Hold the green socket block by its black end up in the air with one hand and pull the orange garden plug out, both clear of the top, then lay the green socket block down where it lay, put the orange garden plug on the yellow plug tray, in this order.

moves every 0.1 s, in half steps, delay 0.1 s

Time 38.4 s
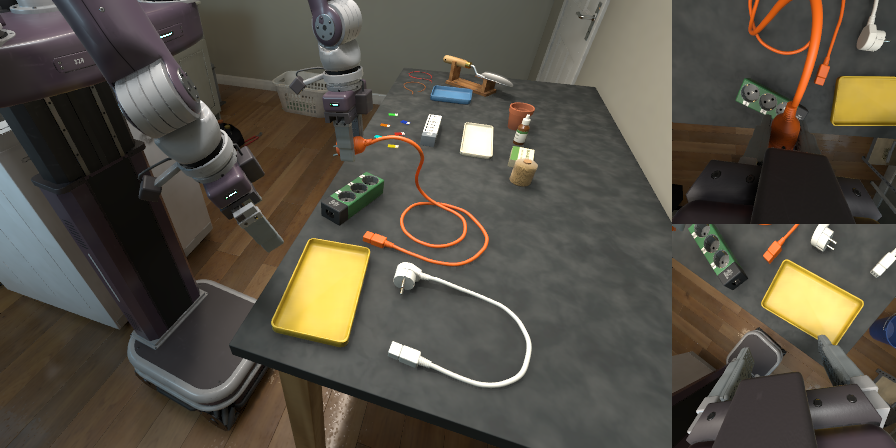C541 R470588351529593522543508410093e419477355 L508590404513599493459499409036e470473427

R448474413497524511500 L475520399497508505500
R448474413497524511500 L474518397499510503500
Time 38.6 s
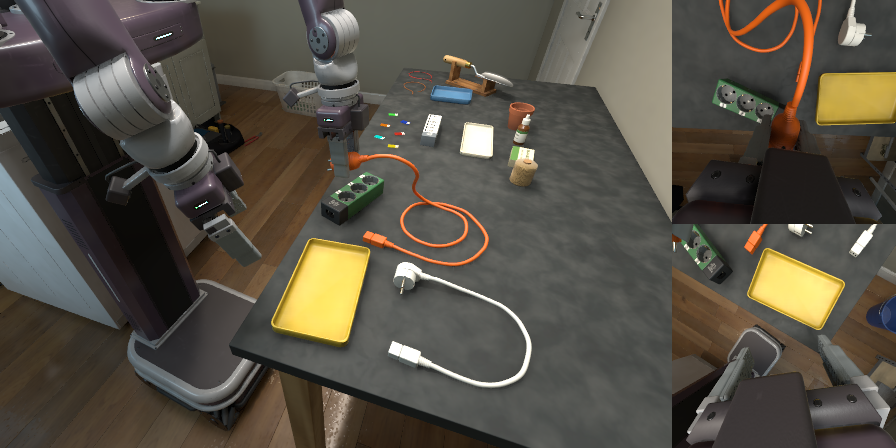C541 R465586342528594519535509407093e417474351 L506592393511599492457498410036e468477421

R450476419497522511500 L474518397499510503500
R454476426497520509500 L474520397499508503500
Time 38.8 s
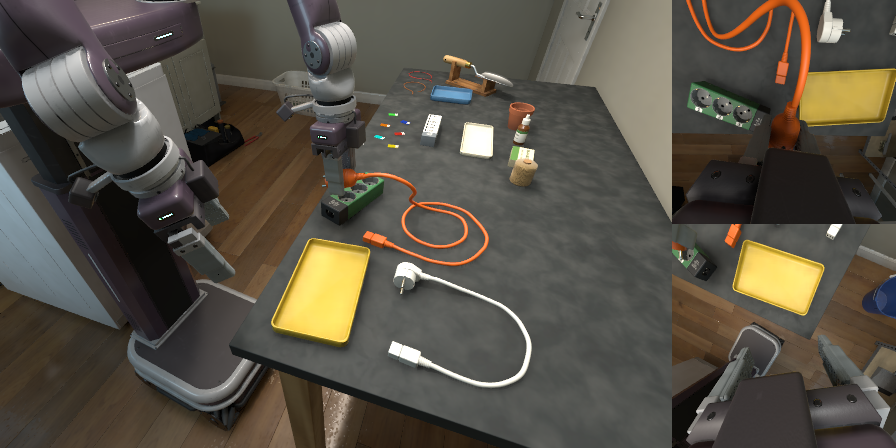C541 R460583333526595517527509404093e414471346 L503594382510599492454498411036e466482414

R466482445496516508500 L475520399499508503500
R477488465498510507500 L475520399499510503500
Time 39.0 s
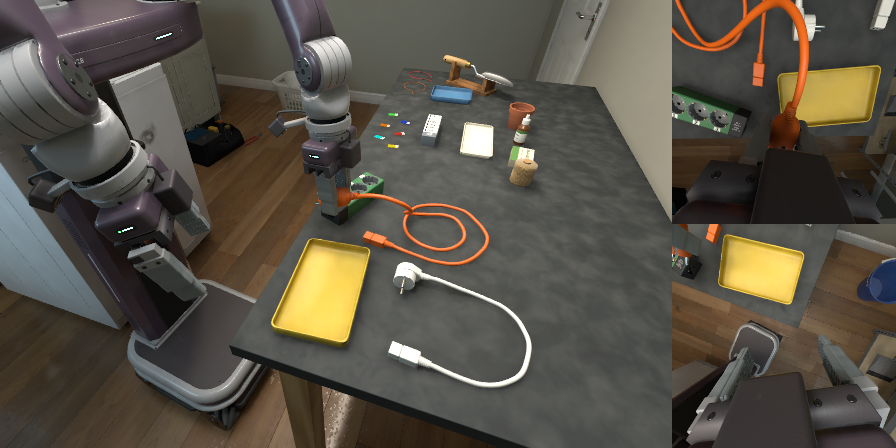C541 R455581324524596514519509402093e411468343 L501597371509599493451498413036e463487409

R489494485 L475520399499510503500
L479524406499508503500
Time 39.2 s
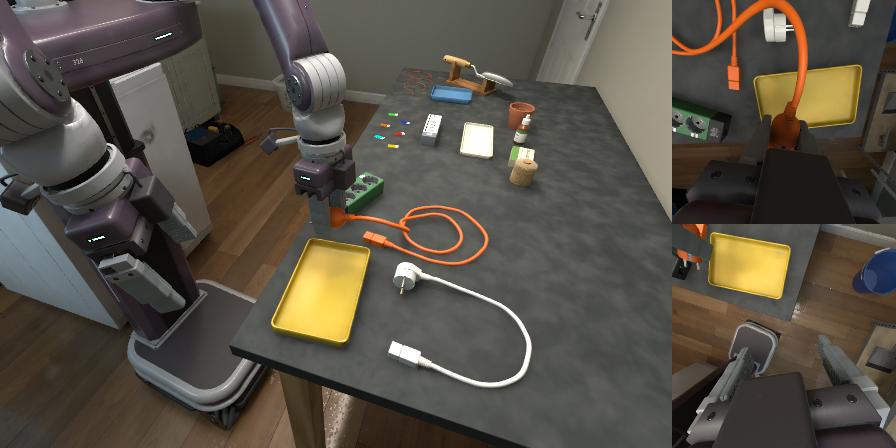C541 R452579320523597513515509402093e410467341 L498599360507599493448498414036e461495404

R499498503 L487542439498506501500
L495560476496506501500
